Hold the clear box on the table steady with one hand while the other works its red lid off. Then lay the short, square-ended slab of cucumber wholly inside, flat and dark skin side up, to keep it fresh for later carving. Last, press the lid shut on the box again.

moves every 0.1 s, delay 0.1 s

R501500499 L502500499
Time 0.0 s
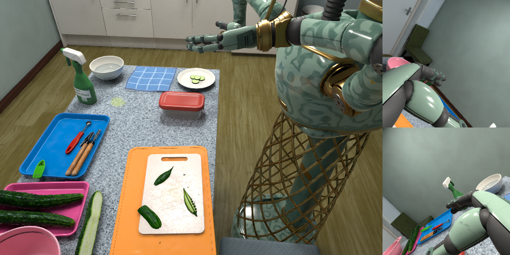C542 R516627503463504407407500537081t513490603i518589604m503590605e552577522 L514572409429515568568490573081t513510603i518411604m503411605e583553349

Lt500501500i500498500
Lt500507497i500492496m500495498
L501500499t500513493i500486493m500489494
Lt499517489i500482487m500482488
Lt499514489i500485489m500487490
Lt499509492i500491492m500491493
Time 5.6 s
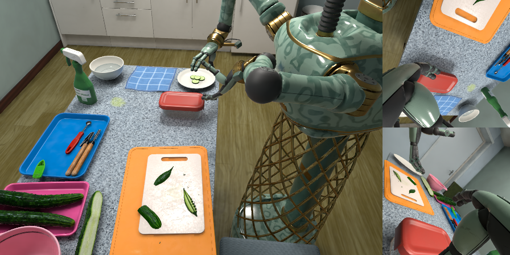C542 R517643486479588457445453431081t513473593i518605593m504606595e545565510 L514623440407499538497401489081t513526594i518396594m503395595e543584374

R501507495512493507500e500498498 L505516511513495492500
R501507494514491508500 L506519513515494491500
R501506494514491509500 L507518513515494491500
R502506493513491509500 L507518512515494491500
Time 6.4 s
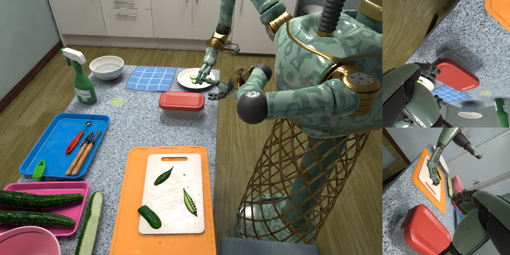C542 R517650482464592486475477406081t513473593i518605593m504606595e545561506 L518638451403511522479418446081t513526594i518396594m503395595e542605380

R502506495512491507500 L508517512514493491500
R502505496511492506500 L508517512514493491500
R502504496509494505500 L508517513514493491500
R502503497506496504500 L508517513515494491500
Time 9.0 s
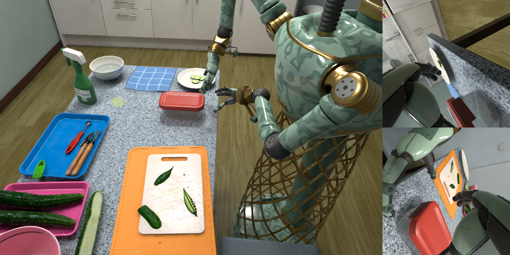C542 R517652481454589499491494401081t513473593i518605593m504606595e544560504 L528666470412547508486490402081t513523597i518399597m503400600e566644390

L482517501501501503500t500499501i500505503m500502501
L480517500t500498501
L480513501500500502500t500496502
L479508501i500502501
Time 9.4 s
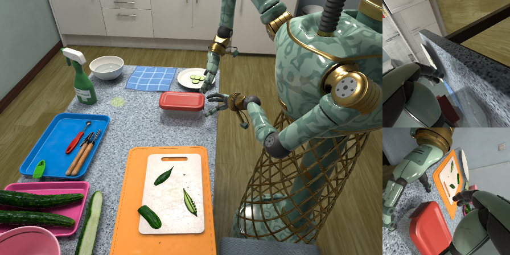C542 R517652481454589499491494401081t513473593i518605593m504606595e544560504 L520672471410543509485490402081t513520598i518405601m503404602e566643391

L479504501t500494502i500506502m500504501
L480502501t500499501i500500499m500500501e487488509
L484501501i500498499m500499500e487487508
L489500501e491490507
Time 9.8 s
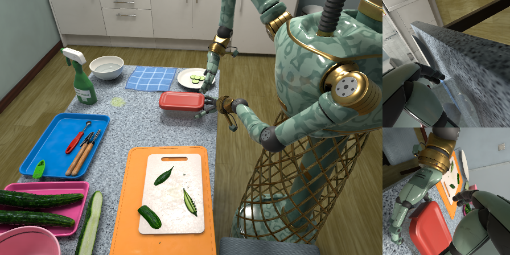C542 R517652481454589499491494401081t513473593i518605593m504606595e544560504 L510675471410542509486490402081t513515600i518409602m503406603e562640394

L495500500
hold
hold
Lt500496502i500505503m500505503
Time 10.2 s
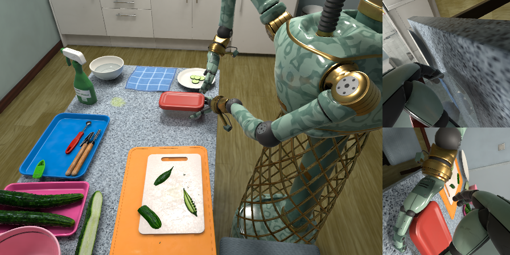C542 R517652481454589499491494401081t513473593i518605593m504606595e544560504 L507675472410542509485490402081t513517600i518405601m503404602e560638396

Lt500487504i500512504m500513503
Lt500487504i500514504
Lt500489502i500511502m500511501
Lt500505498i500503501m500500501
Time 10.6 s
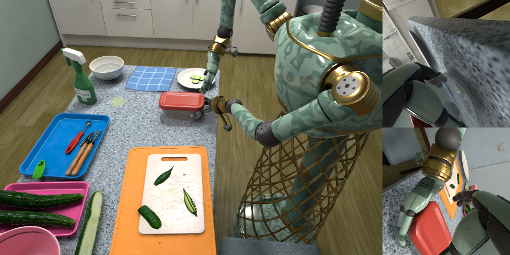C542 R517652481454589499491494401081t513473593i518605593m504606595e544560504 L507675472410542509485490402078t513507604i518416605m503416605e560638396

Lt500493501i500510502m500503500
Lt500477502i500520502m500508500
Lt501463500i499526501m500513500
Lm500510500
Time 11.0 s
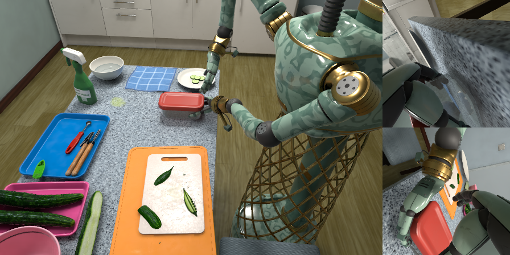C542 R517652481454589499491494401081t513473593i518605593m504606595e544560504 L507675472410542509485490402071t513503604i518419606m503419606e560638396

Lt501460499i499532496m500518498
hold
L501500497
L502500493
L503500487e503505489
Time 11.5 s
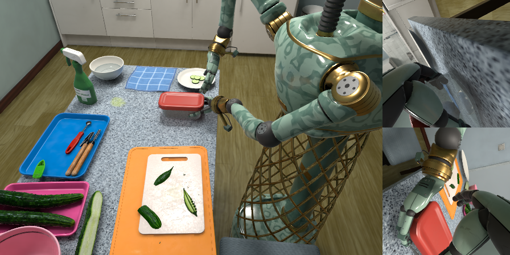C542 R517652481454589499491494401081t513473593i518605593m504606595e544560504 L507675471410542509485490402071t513503605i517419605m503419605e560638394

L504500482e506508485
L505500478e506508480
L505499474e507508477
L505500471e510508475
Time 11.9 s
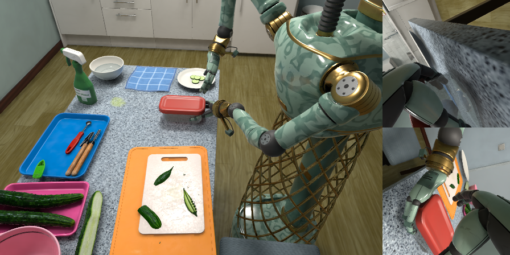C542 R517652481454589499491494401081t513473593i518605593m504606595e544560504 L508675463410542509485490402071t513503605i517419605m503419605e563642385

L506500471e512507476
L506500472e512506477
L505500473e511504478
L504500476e508501481
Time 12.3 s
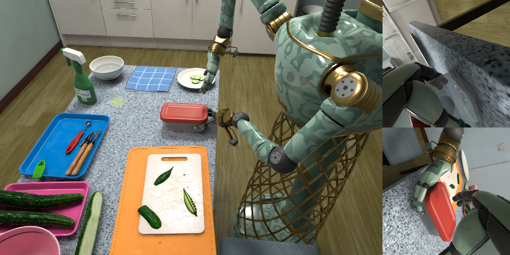C542 R517652481454589499491494401081t513473593i518605593m504606595e544560504 L510675453410542509485490402071t513503605i517419605m503419605e567644377

L504500481e505499485
L503500487e502498490
L502500492e501499494
L502500496
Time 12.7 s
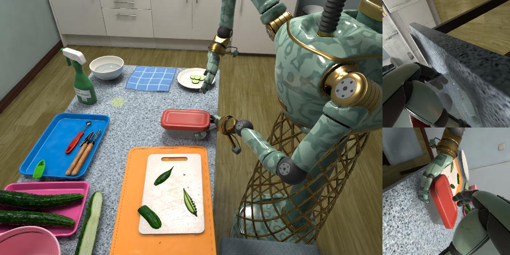C542 R517652481454589499491494401081t513473593i518605593m504606595e544560504 L511675444410542509485490402071t513503605i517419605m503419605e570644369

hold
L501500499
hold
R501500498
R500500494e500502503
